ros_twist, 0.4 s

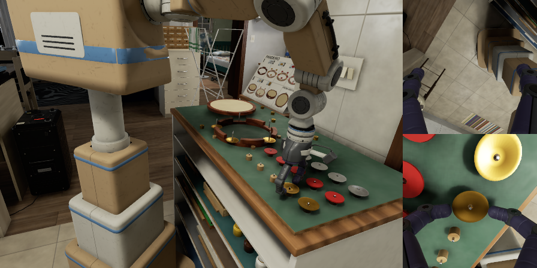R 51 -593 908, 0 0 -100, -95 30 0, 46, tips 0 -31 130, 0 31 131. L 293 339 1244, 0 0 -100, 0 -100 0, 126, tips 0 75 146, 0 -74 147. Base. Camera -533 -633 1290, 81 43 -40, 47 -88 3

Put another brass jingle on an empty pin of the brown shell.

right_twist: {linear: {x: -0.005, y: -0.004, z: 0.001}, angular: {x: 0.00, y: 0.03, z: -0.02}}
right_gripper: {position: 0.046}
right_thumb: {thumb_x: 0.000, thumb_y: 0.000, thumb_z: 0.000}
right_index: {index_x: 0.000, index_y: 0.000, index_z: 0.000}
left_twist: {linear: {x: 0.000, y: 0.000, z: 0.000}, angular: {x: 0.00, y: 0.00, z: 0.00}}
left_gripper: {position: 0.126}
left_thumb: {thumb_x: 0.000, thumb_y: 0.000, thumb_z: 0.000}
left_index: {index_x: 0.000, index_y: 0.000, index_z: 0.000}
cmd_vel: {linear: {x: 0.000, y: 0.000}, angular: {z: 0.000}}
